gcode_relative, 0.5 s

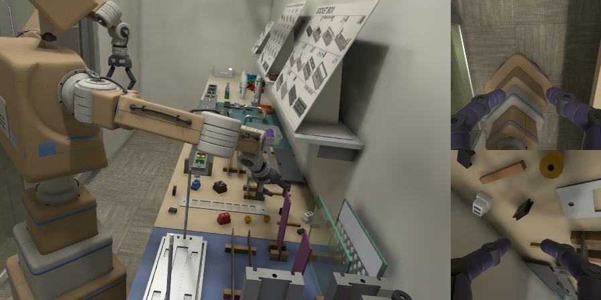R 551 -486 84, 64 -11 -76, -24 91 -34, 33, tips 0 -25 146, 0 24 146. L 346 235 283, 0 0 -100, 71 -70 0, 45, tips 0 31 146, 0 -31 146. Base. Camera -255 -967 627, 67 62 -40, 71 -69 12

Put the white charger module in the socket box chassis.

T1 G91 G1 X29.8 Y-66.3 Z-20.0 A11.7 B-2.0 C-18.9 S32.8
T2 G91 G1 X0.0 Y0.0 Z0.0 A0.0 B0.0 C0.0 S45.2
